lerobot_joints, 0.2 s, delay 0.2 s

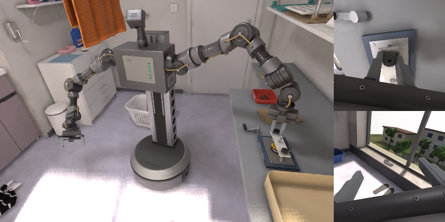R joints 35 56 -87 80 30 35 -142, 538 -303 707, 60 80 -7, 74 -53 41, 110. L joints -13 124 -51 78 -28 43 85, 248 800 904, 0 0 -100, 12 99 0, 26. Torso joints 631. Base. Camera 1077 644 1514, -74 -37 -56, -41 91 -7
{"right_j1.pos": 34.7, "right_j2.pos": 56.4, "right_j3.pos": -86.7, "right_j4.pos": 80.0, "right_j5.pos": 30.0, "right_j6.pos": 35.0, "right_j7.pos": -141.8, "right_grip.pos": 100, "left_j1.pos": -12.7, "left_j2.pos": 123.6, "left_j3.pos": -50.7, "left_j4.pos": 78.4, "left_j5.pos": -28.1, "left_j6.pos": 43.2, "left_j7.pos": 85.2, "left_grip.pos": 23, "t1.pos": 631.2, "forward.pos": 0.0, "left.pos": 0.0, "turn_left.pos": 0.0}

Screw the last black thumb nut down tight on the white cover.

{"right_j1.pos": 34.8, "right_j2.pos": 56.4, "right_j3.pos": -86.8, "right_j4.pos": 80.1, "right_j5.pos": 30.0, "right_j6.pos": 35.0, "right_j7.pos": -141.8, "right_grip.pos": 100, "left_j1.pos": -19.8, "left_j2.pos": 127.2, "left_j3.pos": -56.9, "left_j4.pos": 79.5, "left_j5.pos": -10.1, "left_j6.pos": 45.2, "left_j7.pos": 39.4, "left_grip.pos": 0, "t1.pos": 631.1, "forward.pos": 0.1, "left.pos": 0.0, "turn_left.pos": 0.0}
